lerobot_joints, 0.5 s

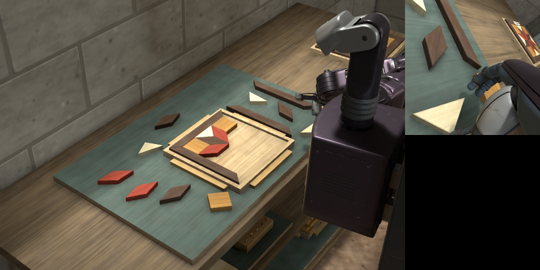R joints 91 111 -118 127 33 -72 102, 271 -494 886, 0 0 -100, 38 -93 0, 56, tips 13 5 104, 20 74 105, 5 74 105, -8 34 56, -18 33 50. Torso joints 672. Base. Camera -150 959 1924, 39 -70 -60, -88 -48 -1
{"j1.pos": 90.9, "j2.pos": 110.6, "j3.pos": -117.9, "j4.pos": 127.4, "j5.pos": 33.1, "j6.pos": -72.3, "j7.pos": 101.6, "grip.pos": 70, "thumb_x.pos": 12.6, "thumb_y.pos": 5.0, "thumb_z.pos": 104.4, "index_x.pos": 20.2, "index_y.pos": 73.9, "index_z.pos": 105.4, "middle_x.pos": 5.1, "middle_y.pos": 73.9, "middle_z.pos": 104.9, "ring_x.pos": -8.5, "ring_y.pos": 33.8, "ring_z.pos": 55.6, "little_x.pos": -18.0, "little_y.pos": 32.7, "little_z.pos": 50.0, "t1.pos": 671.5, "forward.pos": 0.0, "left.pos": 0.0, "turn_left.pos": 0.0}

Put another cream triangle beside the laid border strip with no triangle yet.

{"j1.pos": 86.3, "j2.pos": 106.7, "j3.pos": -121.2, "j4.pos": 124.5, "j5.pos": 28.7, "j6.pos": -67.9, "j7.pos": 108.9, "grip.pos": 70, "thumb_x.pos": 12.7, "thumb_y.pos": 4.3, "thumb_z.pos": 104.4, "index_x.pos": 20.1, "index_y.pos": 73.7, "index_z.pos": 105.4, "middle_x.pos": 5.1, "middle_y.pos": 74.0, "middle_z.pos": 105.0, "ring_x.pos": -8.7, "ring_y.pos": 33.8, "ring_z.pos": 55.9, "little_x.pos": -17.3, "little_y.pos": 32.7, "little_z.pos": 49.6, "t1.pos": 671.3, "forward.pos": 0.1, "left.pos": 0.0, "turn_left.pos": 0.0}
